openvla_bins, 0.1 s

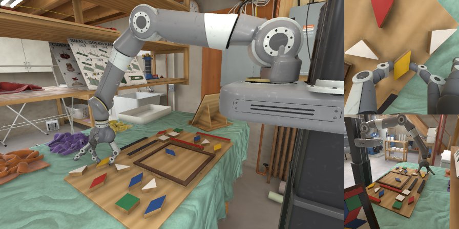R -327 220 840, -4 96 27, -100 -6 8, 40, tips 0 -32 176, 30 125 157, 0 30 178, -30 125 157. Base. Camera 1259, -2 -97 -26

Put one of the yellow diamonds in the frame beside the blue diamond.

128 128 128 128 128 128 54 128 128 128 128 128 128 128 128 128 128 128 128 128 128 128
